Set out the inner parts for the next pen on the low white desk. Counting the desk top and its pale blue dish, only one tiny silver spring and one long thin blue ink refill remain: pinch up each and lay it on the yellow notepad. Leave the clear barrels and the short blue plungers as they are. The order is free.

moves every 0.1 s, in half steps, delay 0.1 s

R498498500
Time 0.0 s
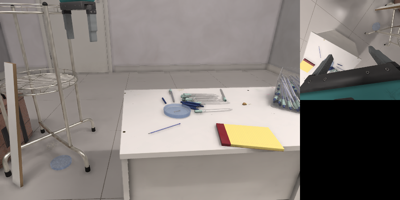C523 R448517409500600500423500564110

R505502497500502500500
R514510490500504500495
R536524479501508496500
R558542465506512491481
R578556454511514482500
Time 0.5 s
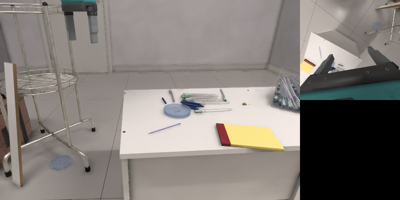C523 R450518408500600500424500565105

R590566446517516472486
R597570441522518465500
R601574439524518461486
R603576438527518460500
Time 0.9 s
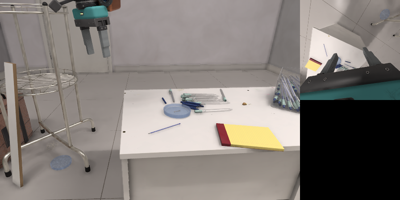C523 R464529400512599507430504572077

R606576436527518460486
R605578438529518460500
R605578438528516462486
R603578442528514466500
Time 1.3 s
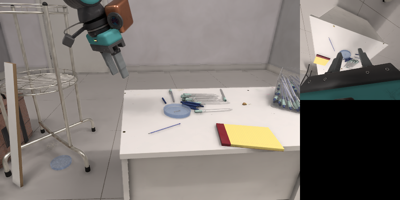C523 R481541391534592519439506579049

R600576445526512468486
R595574453525510472500
R592574458525508474497
R585570465522506479500
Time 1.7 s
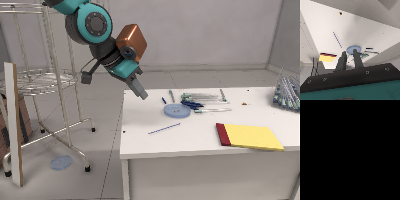C523 R497554383551581529446504584021

R573564477514506486500
R555552489
R537536496
R522522500
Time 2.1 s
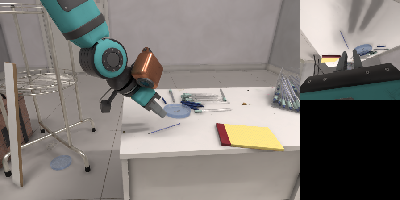C523 R510565379558573535449500586018

R512510500
R504506501500502500500
hold
R500498500
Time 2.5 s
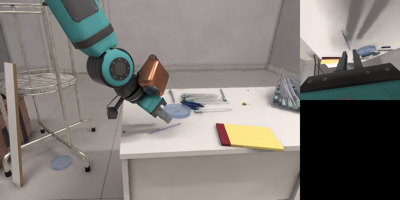C523 R513569379559573535449500586018

hold
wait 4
R498494500
R496494499
hold
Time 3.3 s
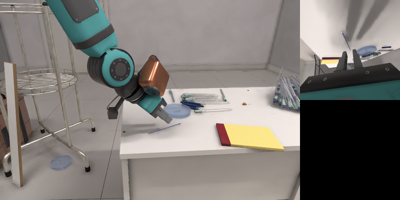C523 R513569379559573534450500586018

hold
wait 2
R500502500
R500506500
R500510498
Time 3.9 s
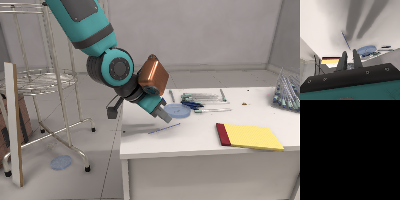C523 R513569379559573534450500586018

R500510498
R500510498
R500510500500502500500
R500512500
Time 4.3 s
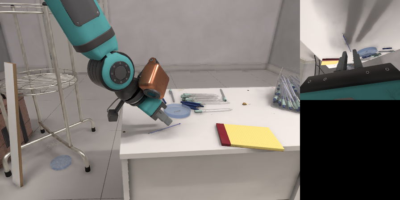C523 R513571379559573534450500586018

R500512500
R500512500
R500510500
R498510500
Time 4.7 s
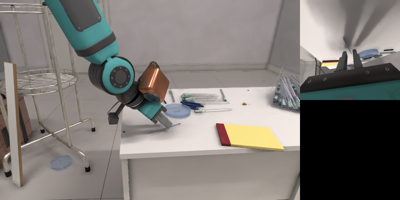C523 R514573379559573534450500587018

R498512500
R498512500
R498512500
R498498500
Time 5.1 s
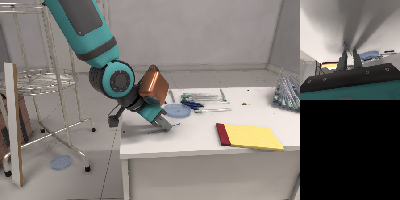C523 R514575379559573534450500587018

hold
hold
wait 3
R498498500500500500497
hold
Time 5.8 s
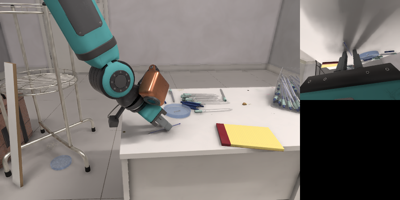C523 R514575379559573534450500587018

R500498500500500500497
hold
R500498500500500500497
hold
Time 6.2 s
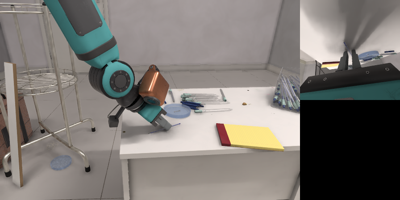C523 R514575379559573534450500587008

R498498500500500500497
hold
R498494500
R498488500500500500497
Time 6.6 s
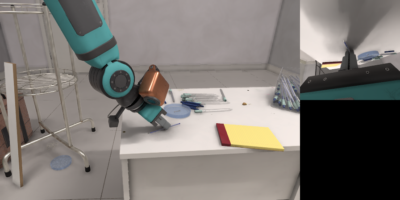C523 R513575379559573534450500587002

R500474500
R500458500
R500450500
R498458500
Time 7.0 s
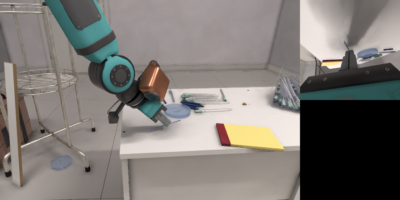C523 R514571379559573534450500587001

R498470500
hold
hold
hold
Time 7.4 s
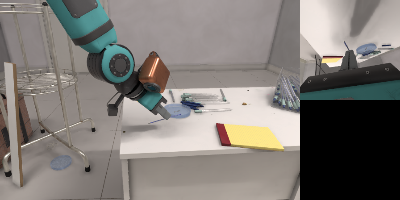C523 R514567379559573534450500587001

hold
R511492498
R525488494
R555478487
R580472481
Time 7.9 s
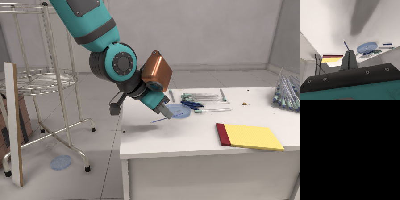C523 R516566378559573534450500587001

R605470475
R621472469500502500500
R631478467
R635484465
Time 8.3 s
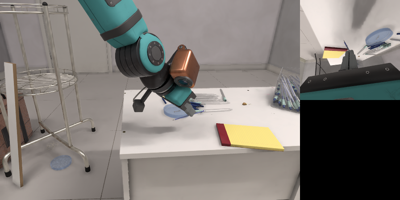C523 R533562375559573534451500587001

R635492465500502498500
R635498465
R633510467500502498500
R625524468
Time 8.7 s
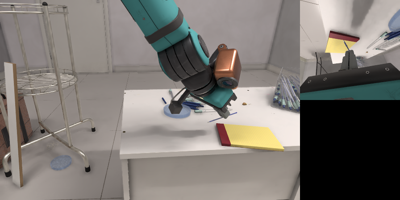C523 R555562370559573533451499587001

R597542475
R563552484
R532546493
R512534498
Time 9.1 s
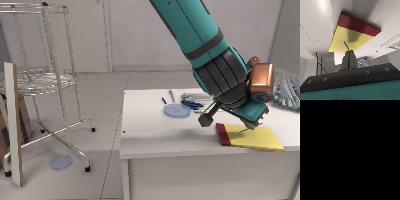C523 R570569366559573533452499588001

R504520499
R500510500
hold
R498500500
